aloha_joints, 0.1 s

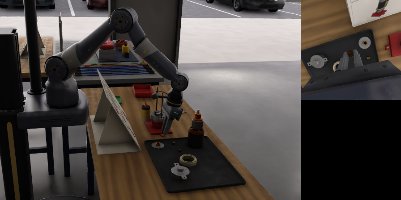R joints 29 57 72 -6 63 -24, 479 -254 117, -22 1 -98, 2 100 1, 19. Torso joints 587. Base. Camera 40 -1538 783, 26 90 -36, 97 -26 4
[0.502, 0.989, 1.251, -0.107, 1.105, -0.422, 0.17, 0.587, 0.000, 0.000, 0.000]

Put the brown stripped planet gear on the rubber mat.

[0.563, 1.084, 1.205, -0.128, 1.046, -0.466, 0.00, 0.587, 0.000, 0.000, 0.000]
